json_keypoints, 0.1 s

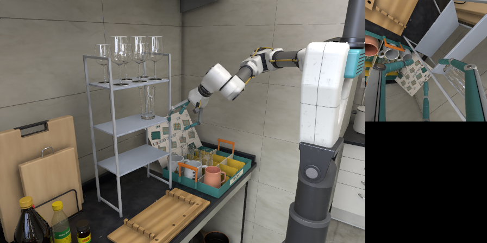R 580 -37 392, 69 -8 -72, 73 14 67, 80, tips 0 -46 200, 40 23 199, -40 23 199. Base. Camera -143 823 746, 60 -74 -31, -77 -63 1
{"arm": {"points": [497.3, -27.8, 478.9, 543.4, -43.8, 358.4, 615.9, -30.3, 425.8], "thumb": [0.0, -46.4, 199.6], "index": [40.0, 22.9, 199.4], "middle": [-40.5, 23.0, 199.4]}, "base": [0.0, 0.0, 0.000]}

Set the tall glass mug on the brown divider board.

{"arm": {"points": [516.8, 13.5, 500.5, 569.0, -3.4, 382.7, 637.1, -6.7, 455.7], "thumb": [0.0, -46.1, 199.7], "index": [40.3, 23.0, 199.4], "middle": [-40.8, 23.1, 199.4]}, "base": [-0.1, 0.0, 0.000]}
